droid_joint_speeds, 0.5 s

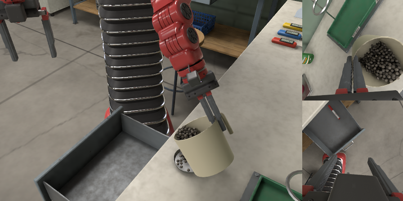R joints 60 38 -27 4 20 -39 2, 645 -322 498, 0 0 -100, 0 -100 0, 80. L joints -2 34 -10 -8 -36 -18 -147, 828 108 348, 51 36 -78, -1 -91 -42, 3. Torso joints 752. Camera 1273 -144 840, -75 13 -64, 18 98 0

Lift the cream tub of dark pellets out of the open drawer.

[0.00, 0.00, 0.00, 0.00, 0.00, 0.00, 0.00, 0.00, 0.07, 0.05, -0.05, -0.02, 0.35, -0.04, -0.17, 1.00, -0.001]
